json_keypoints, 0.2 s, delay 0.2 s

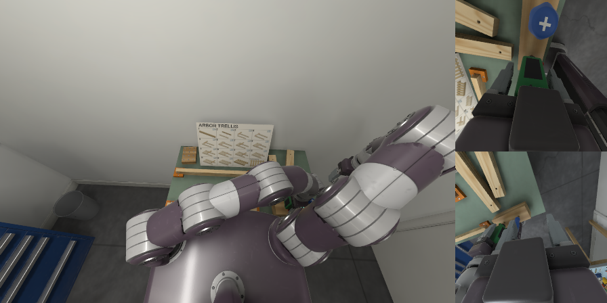R 287 -480 283, -1 0 -100, -25 -97 0, 62. L 228 -298 155, 0 1 -100, -100 4 0, 70. Base. Camera 13 -4 905, 56 0 -83, 0 -100 0
{"right": {"points": [287.7, -479.7, 403.3, 297.5, -440.3, 283.1, 276.6, -519.9, 283.5]}, "left": {"points": [227.9, -298.7, 275.4, 183.1, -296.4, 155.3, 273.0, -299.7, 155.4]}, "base": [0.0, 0.0, 0.000]}

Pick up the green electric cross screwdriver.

{"left": {"points": [227.7, -297.9, 274.5, 199.6, -297.0, 154.5, 255.9, -299.1, 154.5]}, "base": [-0.1, -0.1, 0.000]}
